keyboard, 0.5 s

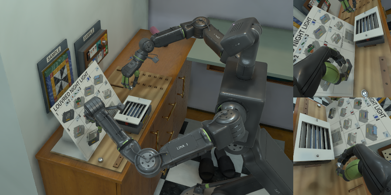R -63 1063 1495, 0 100 0, -81 0 -59, 16, tips 16 31 124, 24 62 125, 7 61 125, -10 42 56, -22 42 51. L -187 1037 1151, 0 100 0, 18 0 -98, 24, tips 15 -27 124, 23 -66 125, 7 -66 125, -10 -40 66, -21 -39 60. Base. Camera 1181, 1 61 80, 100 -2 0

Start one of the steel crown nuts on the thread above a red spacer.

R> d12 r5 s17 q21 x15
